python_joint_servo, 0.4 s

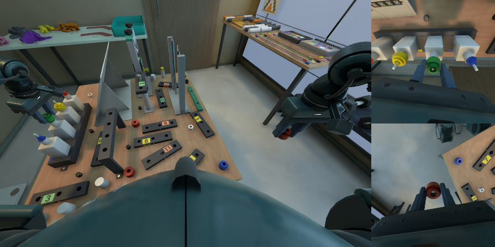R joints 127 75 -122 130 -81 87 -129, 336 -300 231, 1 0 -100, -1 100 0, 35. L joints 98 73 -106 81 -102 85 -80, 457 558 171, 0 28 -96, -100 0 0, 35. Torso joints 384. Base. Head 0 50. Camera 106 0 547, 64 0 -77, 0 -100 0
right.servo_j([2.221, 1.310, -2.133, 2.262, -1.406, 1.519, -2.247])
right.gripper.move(0.035)
left.servo_j([1.719, 1.273, -1.853, 1.417, -1.787, 1.477, -1.404])
left.gripper.move(0.035)
torso.move(0.384)
base.move(0.000, 0.000, 0.000)
head.move(0.001, 0.873)

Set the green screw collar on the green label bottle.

right.servo_j([2.222, 1.309, -2.132, 2.262, -1.405, 1.519, -2.246])
right.gripper.move(0.000)
left.servo_j([1.718, 1.192, -1.908, 1.324, -1.738, 1.531, -0.910])
left.gripper.move(0.000)
head.move(0.001, 0.872)
